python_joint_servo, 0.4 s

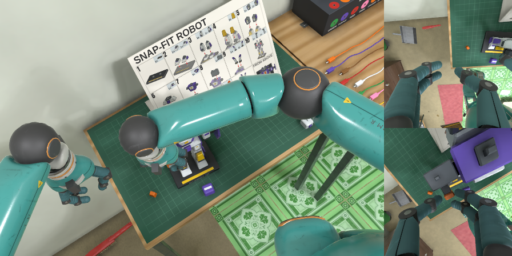R joints 103 11 -74 67 -97 94 15, 474 104 164, 12 -11 -99, -49 -87 4, 19, tips 0 -20 145, 12 20 147, -12 13 144. L joints 95 72 -74 96 -79 91 -52, 487 278 231, 0 1 -100, -11 -99 -1, 24, tips 0 21 146, 12 -19 146, -12 -20 147. Torso joints 477. Base. Camera 142 137 898, 46 -16 -88, -52 -84 -12
right.servo_j([1.803, 0.194, -1.295, 1.167, -1.688, 1.640, 0.269])
right.gripper.move(0.019)
right.move_thumb(0.000, -0.020, 0.145)
right.move_index(0.012, 0.020, 0.147)
right.move_middle(-0.012, 0.013, 0.144)
left.servo_j([1.660, 1.262, -1.283, 1.674, -1.381, 1.596, -0.902])
left.gripper.move(0.024)
left.move_thumb(0.000, 0.021, 0.146)
left.move_index(0.012, -0.019, 0.146)
left.move_middle(-0.012, -0.020, 0.147)
torso.move(0.477)
base.move(0.000, 0.000, 0.000)

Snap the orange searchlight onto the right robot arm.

right.servo_j([1.828, 0.250, -1.342, 1.308, -1.765, 1.644, 0.360])
right.gripper.move(0.024)
right.move_thumb(0.000, -0.021, 0.146)
right.move_middle(-0.012, 0.020, 0.146)
left.move_index(0.012, -0.019, 0.147)
